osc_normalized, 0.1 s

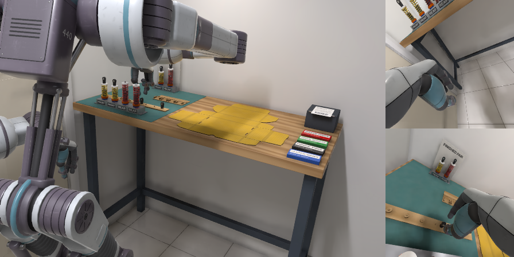R 674 9 918, 0 0 -100, 86 -50 0, 9, tips 21 37 153, 23 79 155, 9 55 92. L 274 169 688, 0 0 -100, -100 0 0, 20, tips 22 -38 153, 30 -78 154, 6 -78 154. Base. Camera -753 -479 1333, 92 16 -36, 19 -98 6

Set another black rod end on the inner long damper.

[0.002, 0.001, -0.047, 0.000, 0.000, 0.000, 0.85, 0.000, 0.000, 0.000, 0.000, 0.000, 0.000, 0.000, 0.000, 0.000, 0.000, 0.000, 0.000, 0.000, 0.000, 0.000, 0.66, 0.000, 0.000, 0.000, 0.000, 0.000, 0.000, 0.000, 0.000, 0.000, 0.000, 0.000, 0.000]
